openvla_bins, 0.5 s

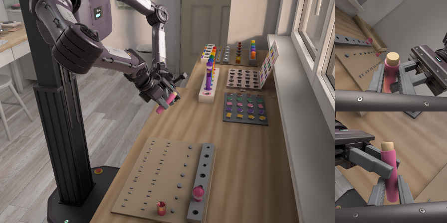R -18 -28 1200, 46 55 70, 59 40 -70, 22. L 5 -46 1210, 3 43 -90, -67 -66 -34, 23. Base. Camera 692, 0 -87 -50

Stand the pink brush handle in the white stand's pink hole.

128 127 128 128 128 128 84 128 128 128 128 128 128 3 128 128 128
